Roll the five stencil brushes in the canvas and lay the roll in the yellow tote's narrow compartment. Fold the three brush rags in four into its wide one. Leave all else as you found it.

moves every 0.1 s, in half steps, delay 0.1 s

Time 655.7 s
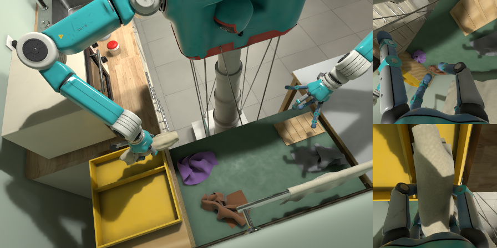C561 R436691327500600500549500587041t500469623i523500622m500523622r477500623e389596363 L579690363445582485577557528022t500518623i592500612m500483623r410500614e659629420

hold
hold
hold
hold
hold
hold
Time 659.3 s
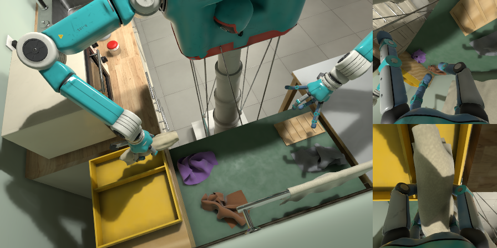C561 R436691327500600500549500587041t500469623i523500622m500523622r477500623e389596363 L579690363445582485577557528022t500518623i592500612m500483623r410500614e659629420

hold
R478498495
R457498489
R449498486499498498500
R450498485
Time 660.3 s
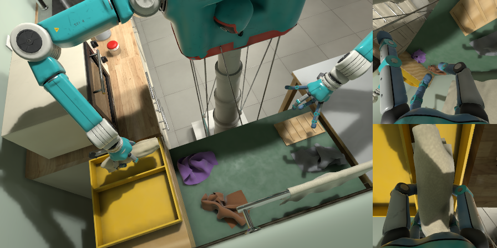C561 R416692320500600500547500588041t500469623i523500622m500523622r477500623e387592368 L579690363445582485577557528022t500518623i592500612m500483623r410500614e659629420

R468510488
R473520486
R478528490
R486532496
R494530500
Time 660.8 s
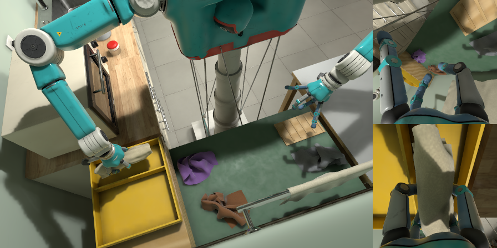C561 R409698317500600501547499588041t500469623i523500622m500523622r477500623e387596367 L579690363445582485577557528022t500518623i592500612m500483623r410500614e659629420

R500528500
R500526500
R498522501
R498518501
R500516503
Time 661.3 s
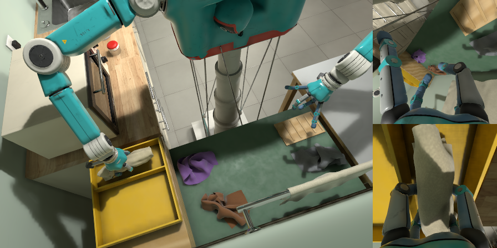C561 R409706317500600501547499588041t500469623i523500622m500523622r477500623e389602365 L579690363445582485577557528022t500518623i592500612m500483623r410500614e659629420

R498516504
R500514506
R500510506
R500508506e502500499
R498508507e503500495
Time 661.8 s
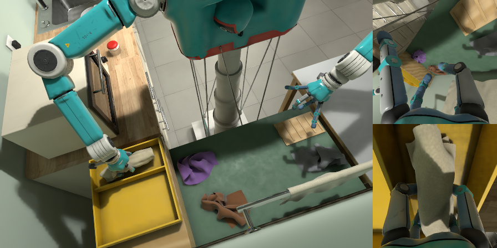C561 R409710318500600501547500588041t500469623i523500622m500523622r477500623e389604364 L579690363445582485577557528022t500518623i592500612m500483623r410500614e659629420

R498506504
R498508507500500500500
R497510508
hold
Ri500500501
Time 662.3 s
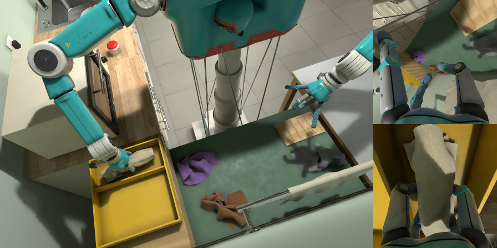C561 R409710318500600499547501588040t500469623i523500622m500523622r478500623e389604364 L579690363445582485577557528022t500518623i592500612m500483623r410500614e659629420

hold
hold
hold
hold
hold
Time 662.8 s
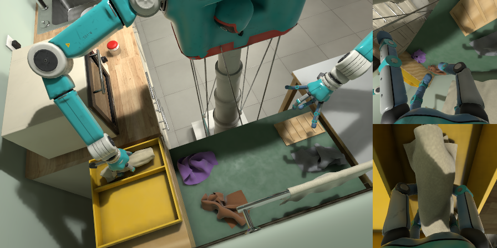C561 R409710318500600499547501588040t500470623i522500622m500523622r477500623e389604364 L579690363445582485577557528022t500518623i592500612m500483623r410500614e659629420

hold
hold
hold
hold
hold
hold
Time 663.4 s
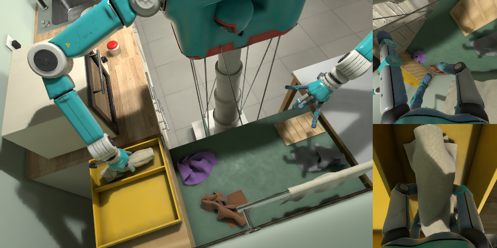C561 R409710318500600499547501588040t500470623i522500622m500523622r477500623e389604364 L579690363445582485577557528022t500518623i592500612m500483623r410500614e659629420

hold
hold
hold
hold
hold
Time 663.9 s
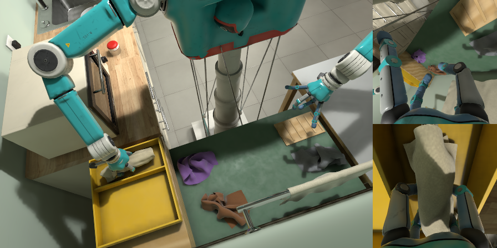C561 R409710318500600499547501588040t500470623i522500622m500523622r477500623e389604364 L579690363445582485577557528022t500518623i592500612m500483623r410500614e659629420

hold
hold
hold
hold
hold
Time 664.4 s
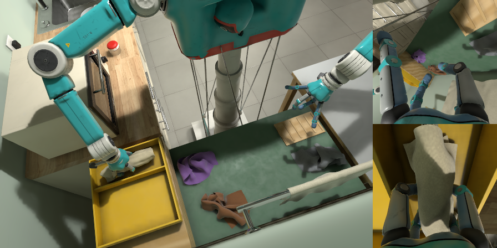C561 R409710318500600499547501588040t500470623i522500622m500523622r477500623e389604364 L579690363445582485577557528022t500518623i592500612m500483623r410500614e659629420

hold
hold
hold
hold
hold
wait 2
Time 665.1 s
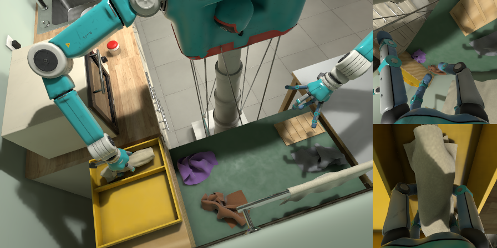C561 R409710318500600499547501588040t500470623i522500622m500523622r477500623e389604364 L579690363445582485577557528022t500518623i592500612m500483623r410500614e659629420

R498506507
R498500504
R498496504
R500494503
hold
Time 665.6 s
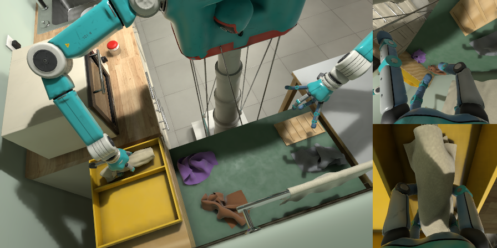C561 R409710319500600500547500588041t500469623i522500623m500523622r477500623e389603365 L579690363445582485577557528022t500518623i592500612m500483623r410500614e659629420

hold
hold
R500496500
hold
Rt500499500i501500500m500500501r499500500
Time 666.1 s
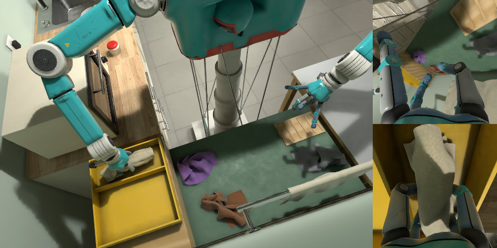C561 R409710319500600500547500588041t500469623i523500623m500523623r477500623e389603364 L579690363445582485577557528022t500518623i592500612m500483623r410500614e659629420

Rt500492501i510500501m500509502r491500501
Rt500484501i522500501m500521501r479500501
Rt500482500i526500500m500526500r474500500
Ri521500499m500522498r477500498
Rm500512499r487500499
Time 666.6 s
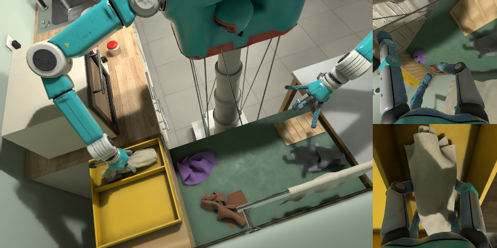C561 R409710319500600500547500588076t500454624i542500624m500543624r457500624e389603364 L579690363445582485577557528022t500518623i592500612m500483623r410500614e659629420

Rt500497500r495500499
hold
hold
hold
hold
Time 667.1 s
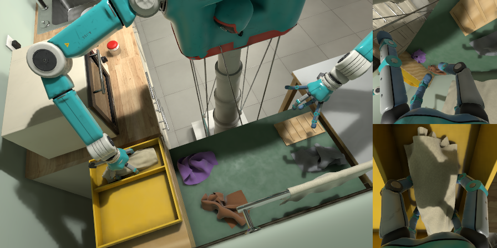C561 R409709319500600500547500588088t500449623i551500623m500551623r449500623e389603364 L579690363445582485577557528022t500518623i592500612m500483623r410500614e659629420

hold
hold
hold
hold
hold
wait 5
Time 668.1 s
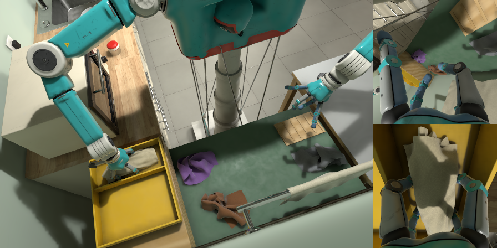C561 R409710319500600500547500588088t500449623i551500623m500551623r449500623e389603364 L579690363445582485577557528022t500518623i592500612m500483623r410500614e659629420

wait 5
Rt500494500i506500500m500506500r494500500
Rt500488500i512500500m500512500r488500500
hold
hold
hold
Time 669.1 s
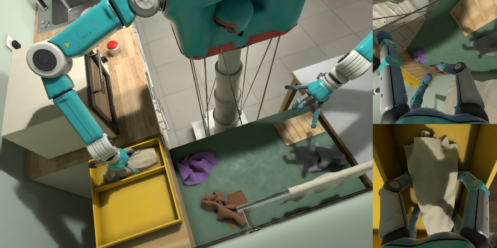C561 R409710319500600500547500588111t500438623i562500623m500562623r438500623e389603364 L579690363445582485577557528022t500518623i592500612m500483623r410500614e659629420

hold
hold
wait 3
R500494500
hold
R501492502
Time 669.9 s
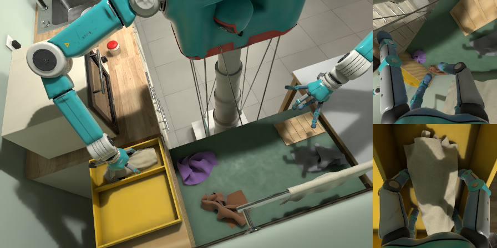C561 R409709319500600500547500588112t500437623i562500623m500562623r438500623e389603365 L579690363445582485577557528022t500518623i592500612m500483623r410500614e659629420

R500490503
R498484501
R498476501
R498468501
R501462502
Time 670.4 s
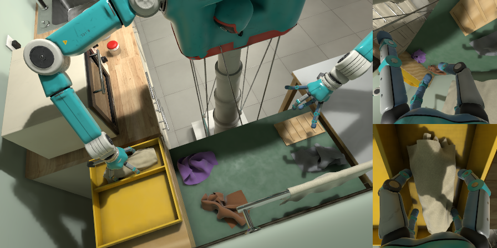C561 R409705319500600500547500588112t500437623i562500623m500562623r438500623e388599366 L579690363445582485577557528022t500518623i592500612m500483623r410500614e659629420

R501458502
R503458500
R507458502
R514458504
R520460504
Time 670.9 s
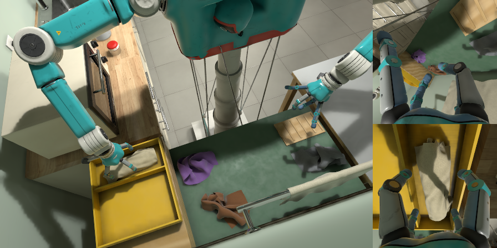C561 R410694319500600500547500588112t500437623i562500623m500562623r438500623e386592368 L579690363445582485577557528022t500518623i592500612m500483623r410500614e659629420

R522460505
R525462505
R524462503
R520468504
R511482504
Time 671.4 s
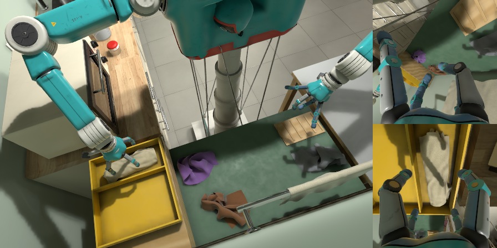C561 R417683320500600500547500588112t500437623i562500623m500562623r438500623e386587369 L579690363445582485577557528022t500518623i592500612m500483623r410500614e659629420

hold
hold
hold
E513508
E540522
E575540
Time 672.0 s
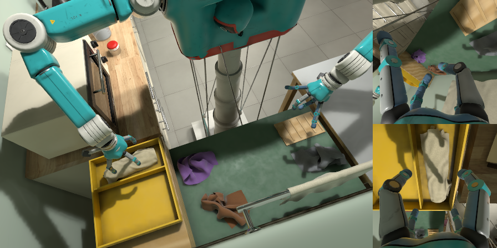C561 R417683320500600500547500588112t500437623i562500623m500562623r438500623e386587369 L579690363445582485577557528022t500518623i592500612m500483623r410500614e659629420

E603555
E618563
E616562
E596552
E563534
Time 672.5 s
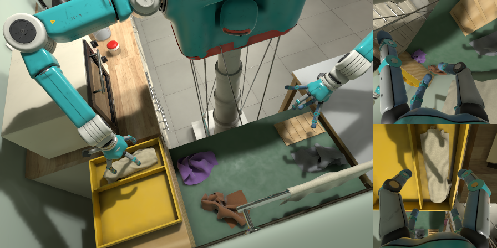C561 R417683320500600500547500588112t500437623i562500623m500562623r438500623e386587369 L579690363445582485577557528022t500518623i592500612m500483623r410500614e659629420

hold
hold
hold
hold
hold
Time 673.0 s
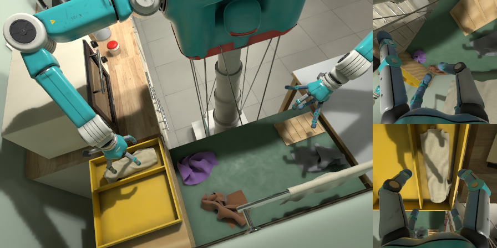C561 R417683320500600500547500588112t500437623i562500623m500562623r438500623e386587369 L579690363445582485577557528022t500518623i592500612m500483623r410500614e659629420

hold
R524498503
R548498506
R562500507
R568500509
R576502509
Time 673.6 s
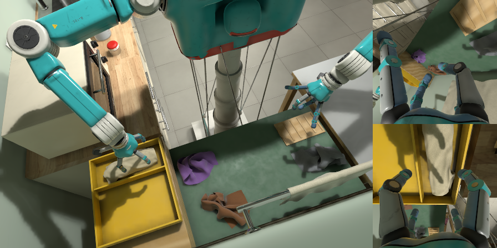C561 R430683321500600500547500588112t500437623i562500623m500562623r438500623e388591365 L579690363445582485577557528022t500518623i592500612m500483623r410500614e659629420

R584504512
R590506512
R592508512e536540454
R590512512
R584516512
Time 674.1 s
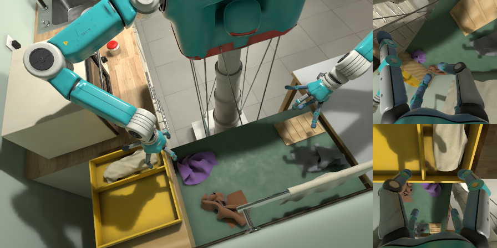C561 R454686324500600500547500588112t500437623i562500623m500562623r438500623e396602354 L579690363445582485577557528022t500518623i592500612m500483623r410500614e659629420

R575518513
R568518511
R562516509
R552514508
R528508505
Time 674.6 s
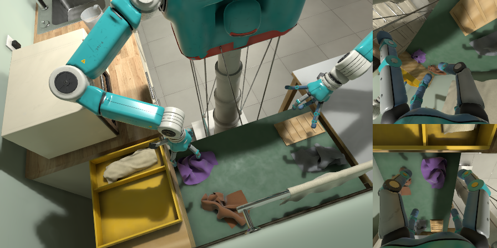C561 R474692327500600500547500588112t500437623i562500623m500562623r438500623e408613346 L579690363445582485577557528022t500518623i592500612m500483623r410500614e659629420

R508500502
hold
hold
R500498502
R500506502e500510502 L500506500e498510502
R500522502e498528504 L500522502e498526502
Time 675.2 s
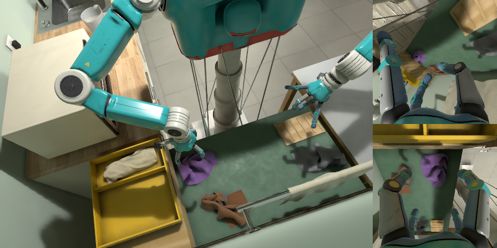C561 R474693327500600500547500588112t500437623i562500623m500562623r438500623e409614345 L579691363445582485577557528022t500518623i592500612m500483623r410500614e659630420

R498536502e498544504 L500536502e498542502
R500546500e500552504 L500546502e498550502
R500550500e502554504 L500550500e496552502
R500542502e500550504 L498544500e498546502
R500538502e500546502 L498538502e498542502
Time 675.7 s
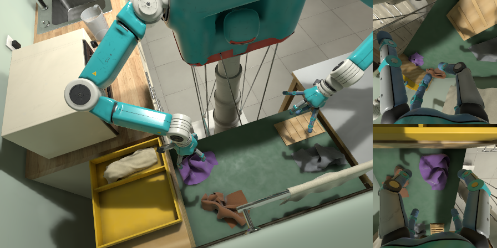C561 R474704327500600500547500588112t500437623i562500623m500562623r438500623e408628346 L579703363445582485577557528022t500518623i592500612m500483623r410500614e658642421

R500534502e500542502 L500534502e500540502
R500536500e498542502 L500536502e500542502
R500538500e498544502 L500538502e500542502
R500532502e498542502 L500532500e500540500
R500518502e496532502 L500518500e502532500
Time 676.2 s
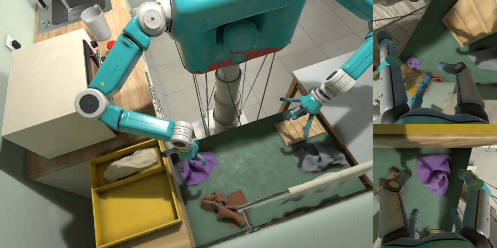C561 R474715326500600500547500588112t500437623i562500623m500562623r438500623e408640347 L579714363445582485577557528022t500518623i592500612m500483623r410500614e658654421

hold
hold
hold
hold
hold
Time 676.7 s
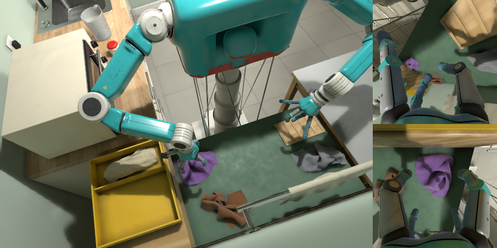C561 R474717326500600500547500588112t500437623i562500623m500562623r438500623e408641347 L579715363445582485577557528022t500518623i592500612m500483623r410500614e658656421

Ri501500500r499500500
Rt500498500i509500499m500503500r491500498
Rt500494500i519500495m500506500r481500495
Rt500492500i527500489m500509500r472500489
Rt500493500i524500488m500508500r474500487
Rt500495500i518500489
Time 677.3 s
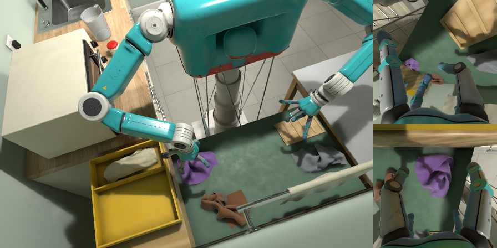C561 R474717327500600500547500588126t500429623i587500615m500571623r412500615e408641347 L579715363445582485577557528022t500518623i592500612m500483623r410500614e658656421

Rt500498500r491500493
hold
hold
R508500504500492500500t500507500m500493500
R518502507500484500500t500512500m500488500
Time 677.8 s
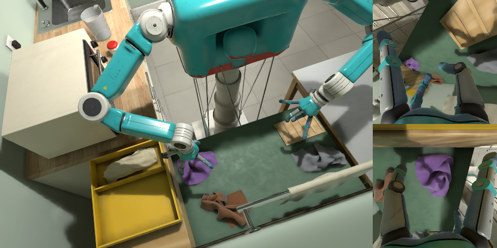C561 R475717327500600500543500590125t500431624i596500608m500569624r404500608e408642347 L579715363445582485577557528022t500518623i592500612m500483623r410500614e658656421

R522502507500482500500t500511500
R522502505500480500500t500509499m500490499
R522504507500480500500t500507499m500490499
R522504507500480500500m500489500
R524504507500478500500t500505500m500488500
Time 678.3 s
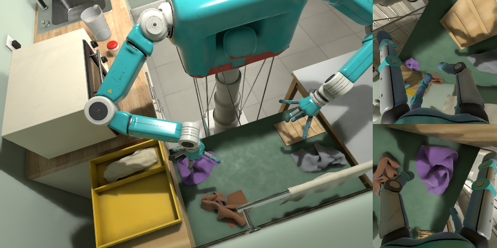C561 R481719328500600500527500596097t500444623i596500608m500554623r404500608e413644344 L579715363445582485577557528022t500518623i592500612m500483623r410500614e658656421

R524506507500476500500t500506500m500488500
R524506509500474500500t500507500m500488500
R524506507500474500500t500508500m500488500
R524508507500472500500t500508500m500488500
R522510507500470500500t500508500m500488500
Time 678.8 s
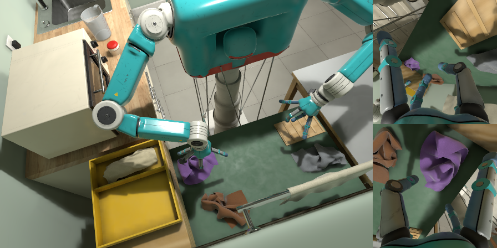C561 R487721330500600500502500600071t500454623i596500608m500538623r404500608e419646341 L579715363445582485577557528022t500518623i592500612m500483623r410500614e658656421

R520512507500470500500t500508500m500488500
R516512507500468500500t500511500m500488500
R516512507500468498500t500512500m500495500
R516514507500468500500t500512500m500495500
R516514505498468500500t500512500
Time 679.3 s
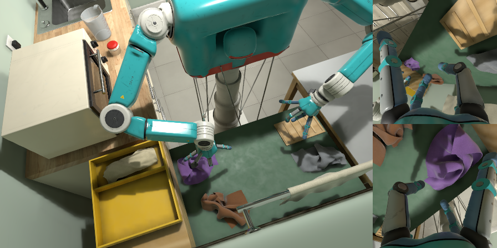C561 R492725332500600501472499596043t500469623i596500608m500525623r404500608e425648339 L579715363445582485577557528022t500518623i592500612m500483623r410500614e658656421

R514516505498466500500t500501499m500494498r501500501
R512518507500466500500t500504498i498500502m500489496r504500504
R512518507500468500500t500501500i499500500m500499500r500500501
R510518504500470500500t500505499m500497499r501500501
R508518504500470500500t500507499i498500502m500495498r502500502
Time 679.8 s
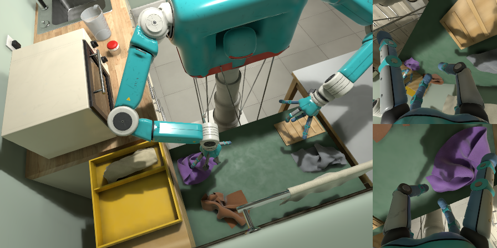C561 R496731333499600500444499583030t500476622i594500611m500519622r405500610e429650337 L579715363445582485577557528022t500518623i592500612m500483623r410500614e658656421

R504518502500472500500t500501501i502500498m500504501r499500499
R502520502500474498500t500499501m500501501
R502520502500478498500t500498502m500507503
R502520504500480500500i503500497r497500498
R500522504498482500500m500503501
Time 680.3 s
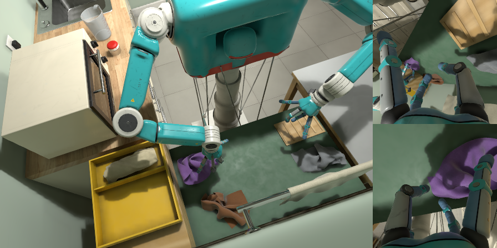C561 R497737333500600501426499567031t500477623i593500611m500521623r405500610e432651337 L579715363445582485577557528022t500518623i592500612m500483623r410500614e658656421

R500522502498484500500
R500522502500484500500r499500499
R500520500500484500500
R500520502500486500500
R500520502500488500500
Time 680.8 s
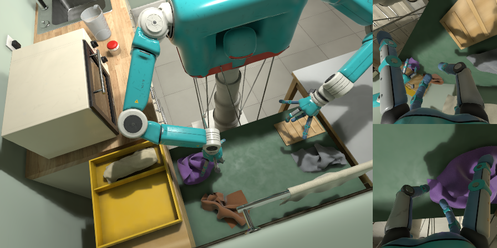C561 R497744333500600500416500555032t500477623i593500612m500522623r404500608e434654338 L579715363445582485577557528022t500518623i592500612m500483623r410500614e658656421

R500512502500492500500
hold
hold
hold
R498502500
R498510500
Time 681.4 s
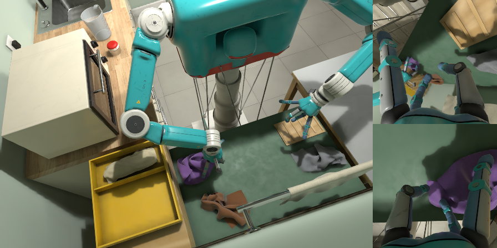C561 R497746333500600500414500552032t500477623i593500612m500522623r404500608e435654338 L579715363445582485577557528022t500518623i592500612m500483623r410500614e658656421

R500514500
R500516498
R500514500
R500514502
R500512502
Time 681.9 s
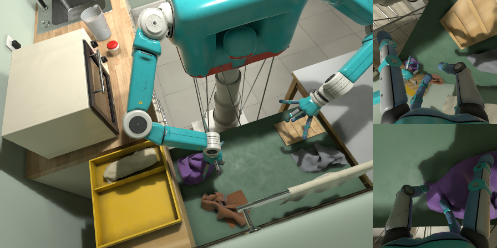C561 R497751333500600500414499552032t500477623i593500612m500522623r404500608e437657339 L579715363445582485577557528022t500518623i592500612m500483623r410500614e658656421

R498508500
R498508500
R500508500
R500508500m500502502
Rm500503502
hold
Rt500499500
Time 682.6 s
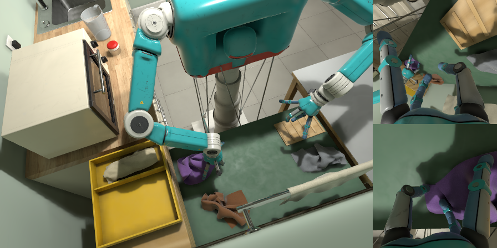C561 R497751333499600500414499552030t500478623i593500612m500521622r404500608e437658339 L579715363445582485577557528022t500518623i592500612m500483623r410500614e658656421

Rm500504503
hold
Rt500505500m500499502
Rm500498501
Rm500503501
Rt500505500
Rt500504500
Rt500504500
Rt500504500m500504502
Rt500504501
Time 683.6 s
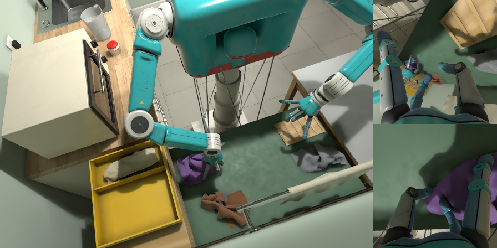C561 R497751333500600500414500552020t500487623i593500612m500521621r404500608e437658339 L579715363445582485577557528022t500518623i592500612m500483623r410500614e658656421

Rt500504501
Rt500504500
Rt500505500
Rt500505500
Rt500504500
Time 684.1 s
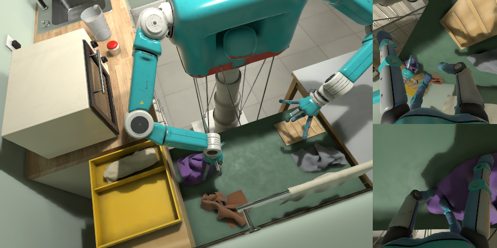C561 R497751333500600500414500552014t500494623i593500612m500521621r404500608e437658339 L579715363445582485577557528022t500518623i592500612m500483623r410500614e658656421

Rt500504500
Rt500504500
Rt500504501
Rt500504501
Rt500502498i503500497m500498500r501500501
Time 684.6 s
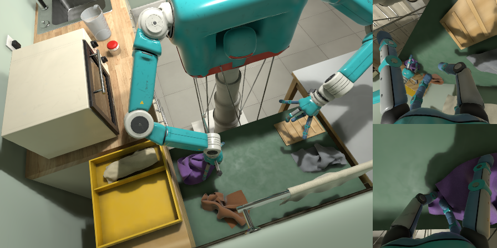C561 R497751333500600500414500552008t500500623i593500612m500521622r404500608e437658339 L579715363445582485577557528022t500518623i592500612m500483623r410500614e658656421

Rt500505496i501500499m500491498r505500504
Rt500506494i498500502m500488496
R498504502t500505496i496500503r505500504
Rt500503498i495500504r505500504
Rm500496499r505500504
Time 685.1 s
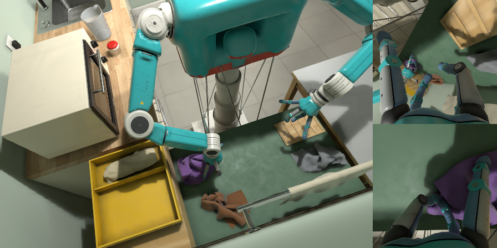C561 R497752333499600500414499552000t500505619i589500615m500514619r409500613e437658339 L579715363445582485577557528022t500518623i592500612m500483623r410500614e658656421

Ri496500503r506500504
Rr506500504
Rt500503499r506500504
Rr506500503
Rr506500503
Rr505500503
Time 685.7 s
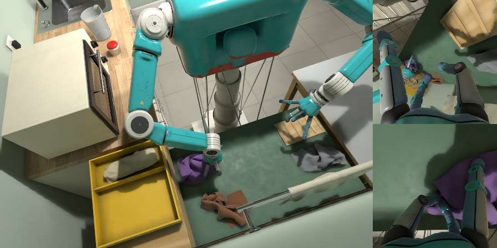C561 R497752333500600500414499552000t500505620i585500618m500514620r419500619e437658339 L579715363445582485577557528022t500518623i592500612m500483623r410500614e658656421

Rt500503498m500495498r505500503
hold
Rr502500501
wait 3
Rr501500500
hold
hold
R500498502t500505497m500492497
R500494502t500508495m500489495
